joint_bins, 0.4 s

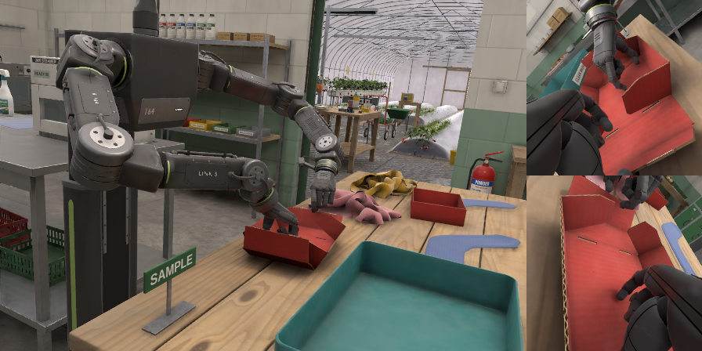R joints 53 36 -78 98 53 -47 10, 494 -41 9, 1 -1 -100, 59 81 0, 43, tips 11 2 99, 12 78 100, 5 37 62, -8 34 55, -18 33 50. L joints 72 50 -99 89 127 -34 -68, 511 143 43, 5 -19 -98, -23 95 -20, 29, tips 12 -8 91, 14 -62 92, 5 -36 63, -8 -34 56, -18 -33 50. Torso joints 746. Base. Camera 862 -899 394, -43 87 -23, 89 46 8

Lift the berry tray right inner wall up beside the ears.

128 127 128 127 128 128 128 127 128 128 128 128 128 128 128 128 128 128 128 128 128 128 128 90 122 166 119 165 129 79 79 128 129 128 128 133 128 128 128 128 128 128 128 128 128 128 128 128 128 128
